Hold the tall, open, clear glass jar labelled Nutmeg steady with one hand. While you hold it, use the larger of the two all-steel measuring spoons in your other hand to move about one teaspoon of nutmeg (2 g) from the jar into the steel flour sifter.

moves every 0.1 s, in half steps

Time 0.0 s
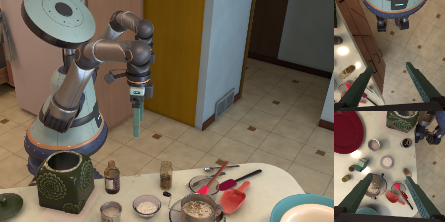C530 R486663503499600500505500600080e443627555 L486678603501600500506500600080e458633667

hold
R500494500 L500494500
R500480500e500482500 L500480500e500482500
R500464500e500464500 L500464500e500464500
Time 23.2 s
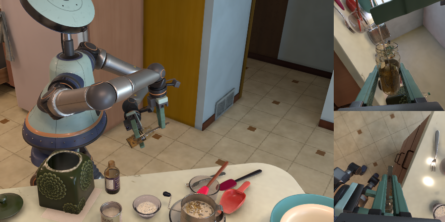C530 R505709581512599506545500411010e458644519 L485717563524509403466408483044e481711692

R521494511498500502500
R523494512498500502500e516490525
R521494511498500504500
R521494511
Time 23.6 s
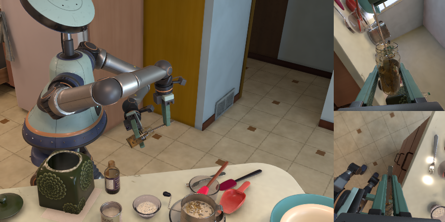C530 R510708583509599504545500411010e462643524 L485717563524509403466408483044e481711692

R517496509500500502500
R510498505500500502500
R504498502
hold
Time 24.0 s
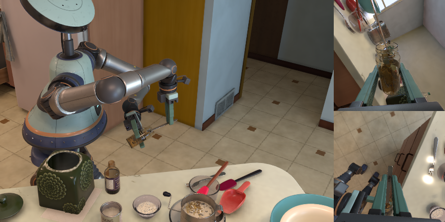C530 R512708584508600504546500411010e464643526 L485717563524509403466408483044e481711692

hold
hold
hold
R510498505498500504500
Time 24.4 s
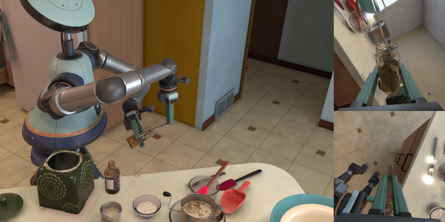C530 R512708585508600504546500411010e463643526 L485717563524509403466408483044e481711692

R521498511495500508500
R529498516495500510500
R531498516495500510500
R531498516493500510500
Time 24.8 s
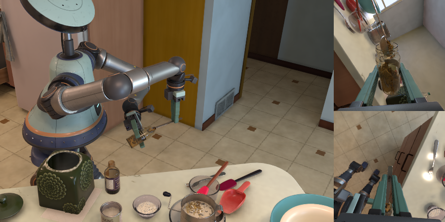C530 R518707587501600501545500411010e469644534 L485717563524509403466408483044e481711692

R531498516491500511500
R533498512491498515500
R536498504491496515500
R537492481493488512500
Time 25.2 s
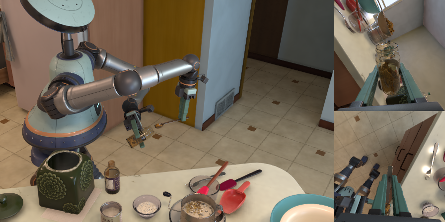C530 R525707589490599495547500412010e476647548 L485717563524509403466408483044e481711692

R537488454496478506500
R531490434498474502500
R526492420500472502500
R520494407500470500500
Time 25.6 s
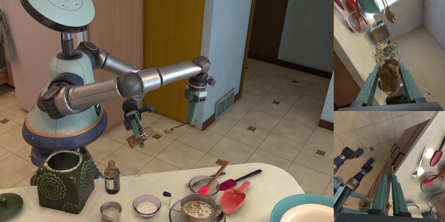C530 R531705579488599491560500420010e477650548 L485717563524509403466408483044e481711692

R513500399500468500500
R507502392500466498500
R505504390502466498500
R505504394502468500500e475502448
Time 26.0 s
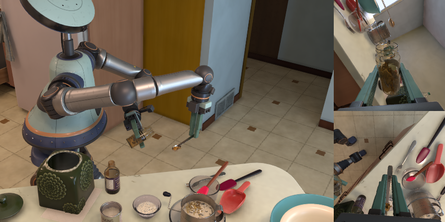C530 R534705554492599490579500439010e473651535 L485717563524509403466408483044e481711692

R505504392502468500500
R505502394502468498500
R505504392502468498500
R505504396500468498500
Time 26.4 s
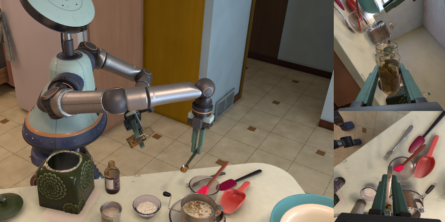C530 R535706530495599490591501459010e468653525 L485717563524509403466408483044e481711692

R505504400500468498500
R504504408500472500500
R503504422500476500500
R504502444500482500500
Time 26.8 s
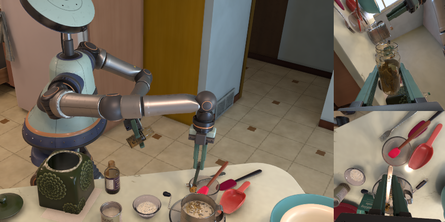C530 R535707511498599490598500479010e466656521 L485717563524509403466408483044e481711692

R502500464500488500500
R501500484
hold
R500498500
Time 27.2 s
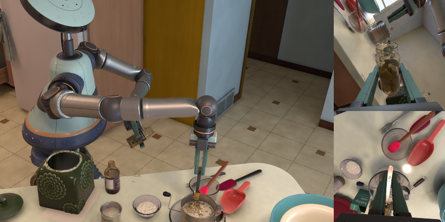C530 R536707506498600490599500484010e467657521 L485717563524509403466408483044e481711692

hold
hold
R500496500506500494500
R502490498511502487500
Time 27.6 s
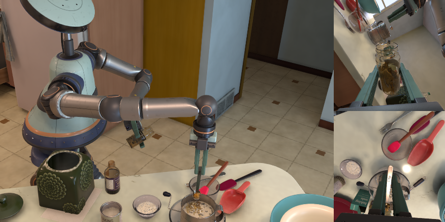C530 R536707506500600492599499484010e466657520 L485717563524509403466408483044e481711692

R500482496517504481500
R502478498524506478500
R502476496526506474500
R500476494524506474500
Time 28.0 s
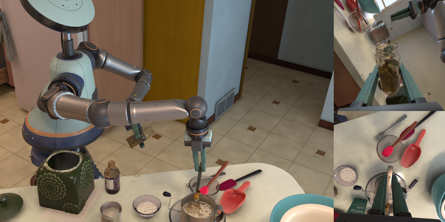C530 R536702505516598507597485479010e457657511 L485717563524509403466408483044e481711692

R498476494524506474500
R496476494526506474500
R497478492526506474500
R497476490526506474500
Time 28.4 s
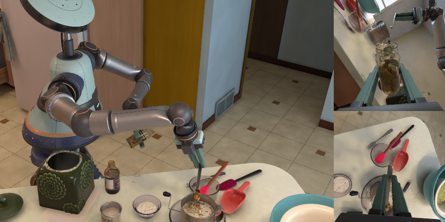C530 R536697503536590523591471471010e446660502 L485717563524509403466408483044e481711692

R495478490524506474500
R493480489524506476500
R491480487526506474500
R491480487526506474500
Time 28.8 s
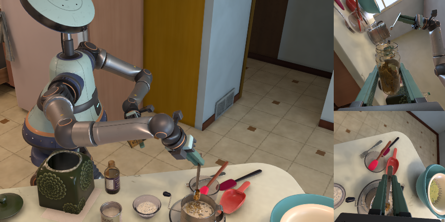C530 R534692501554576536582460460010e435666496 L485717563524509403466408483044e481711692

R489482487526506474500
R489482487526506474500
R487482483524506474500
R487484483524506474500
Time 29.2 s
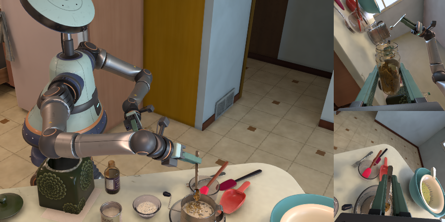C530 R532688498570556545571453448010e424672492 L485717563524509403466408483044e481711692

R485486485524506474500
R485486485526506474500
R485488483526506474500
R485492483524506474500
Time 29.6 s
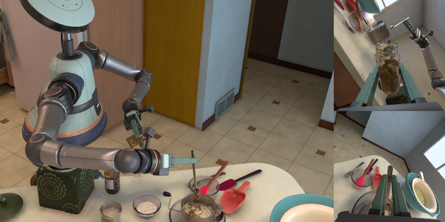C530 R528685494581532550559450436010e415676490 L485717563524509403466408483044e481711692

R483492483524506474500
R481492483526506474500
R481494485526506474500
R481494483526506474500
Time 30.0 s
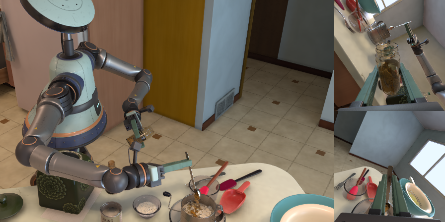C530 R524684491587506549546453425010e408678490 L485717563524509403466408483044e481711692

R483494483524504474500
R483496485522506475500
R487498487517506481500
R491498491513502487500
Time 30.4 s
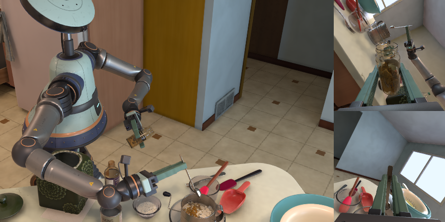C530 R521683487588483545535458416010e405679490 L485717563524509403466408483044e481711692

R496498494507502492500
hold
hold
hold
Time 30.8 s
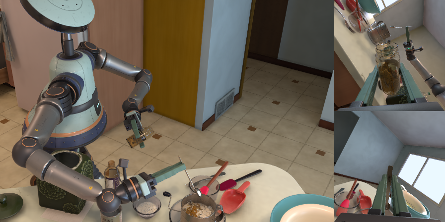C530 R521683487588479543533460415010e406679490 L485717563524509403466408483044e481711692

R504498504496498506500
R509498511489496511500
R513498515481494519500
R517498517476494524500
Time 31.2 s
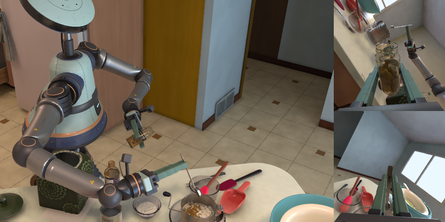C530 R522683488588487546537457418010e406678490 L485717563524509403466408483044e481711692

R519498517474494526500
R519500519474494528500
R519504519474494528500
R519508517474494528500
